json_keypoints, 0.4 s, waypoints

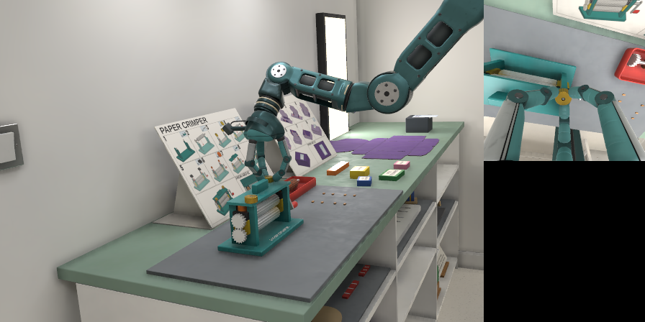R 571 -137 994, 0 0 -100, -70 -72 0, 21, tips 0 -19 150, 14 8 151, -18 11 151. Base. Camera 561 1089 1277, 6 -98 -19, -100 -4 -7
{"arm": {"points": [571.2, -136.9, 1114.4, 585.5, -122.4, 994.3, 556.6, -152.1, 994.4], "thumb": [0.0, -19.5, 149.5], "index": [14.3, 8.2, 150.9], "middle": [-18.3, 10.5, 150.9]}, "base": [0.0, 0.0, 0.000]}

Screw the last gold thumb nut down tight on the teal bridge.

{"arm": {"points": [570.6, -137.0, 1114.9, 588.2, -119.2, 994.9, 552.9, -155.2, 994.9], "thumb": [0.0, -24.5, 148.8], "index": [18.1, 10.3, 150.5], "middle": [-21.8, 12.4, 150.4]}}
